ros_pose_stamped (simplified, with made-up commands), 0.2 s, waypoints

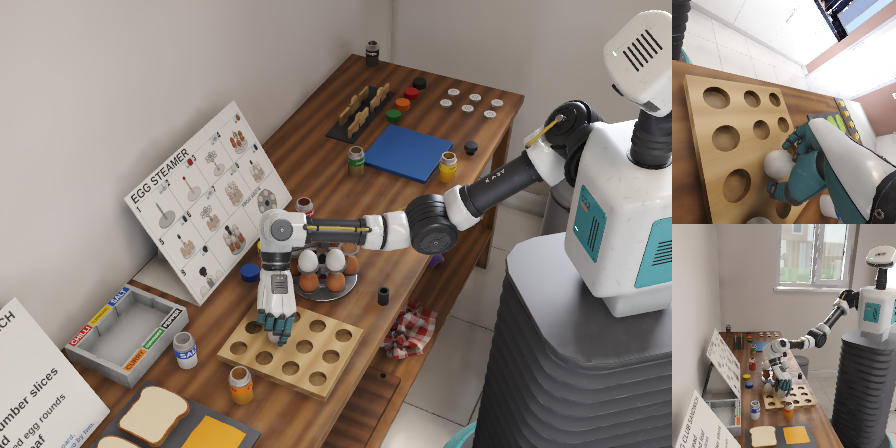R 598 -218 45, 21 0 -98, -1 100 0, 33, tips 15 14 124, 15 80 125, 6 44 74, -10 40 66, -21 39 60. Base. Camera 684 818 1268, -15 -73 -67, -98 21 -1
pose: {position: {x: 0.5981, y: -0.2177, z: 0.0447}, orientation: {x: -0.003, y: 0.995, z: 0.001, w: 0.104}}
gripper: {position: 0.0334}
thumb: {thumb_x: 0.0151, thumb_y: 0.0136, thumb_z: 0.1242}
index: {index_x: 0.0152, index_y: 0.0802, index_z: 0.1254}
middle: {middle_x: 0.0064, middle_y: 0.0439, middle_z: 0.0738}
ring: {ring_x: -0.0098, ring_y: 0.0402, ring_z: 0.0661}
little: {little_x: -0.0211, little_y: 0.0388, little_z: 0.0596}
base: {forward: 0.0000, left: 0.0000, turn_left: 0.000}

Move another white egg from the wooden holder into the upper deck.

pose: {position: {x: 0.5974, y: -0.2172, z: 0.0428}, orientation: {x: -0.003, y: 0.994, z: 0.001, w: 0.105}}
gripper: {position: 0.0338}
thumb: {thumb_x: 0.0152, thumb_y: 0.0133, thumb_z: 0.1242}
middle: {middle_x: 0.0064, middle_y: 0.0439, middle_z: 0.0736}
ring: {ring_x: -0.0099, ring_y: 0.0403, ring_z: 0.0656}
little: {little_x: -0.0208, little_y: 0.0388, little_z: 0.0596}
base: {forward: 0.0000, left: -0.0001, turn_left: 0.000}
